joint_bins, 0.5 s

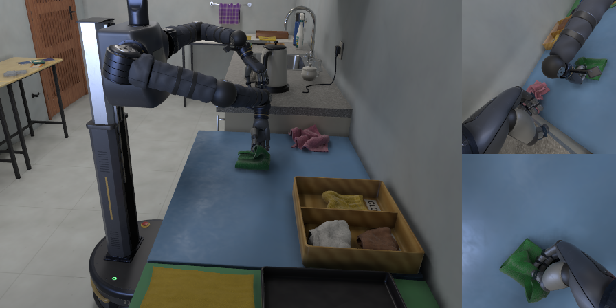R joints 73 -12 -102 55 71 -100 -20, 481 1 44, 1 -91 -42, -1 42 -91, 1, tips 18 42 123, 22 59 126, 4 57 125, -12 52 122, -28 54 109. L joints 95 82 -94 128 79 -55 20, 448 272 222, 0 0 -100, -86 51 0, 29, tips 15 -25 124, 21 -69 126, 4 -69 125, -13 -70 121, -27 -72 110. Torso joints 690. Base. Camera 558 -1333 670, -11 89 -43, 99 14 2

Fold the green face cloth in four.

124 129 135 128 120 124 127 30 124 102 138 128 141 132 128 135 131 128 134 128 128 134 128 128 128 128 128 128 128 128 77 128 128 128 128 128 128 128 128 128 128 128 128 128 128 128 128 128 128 128
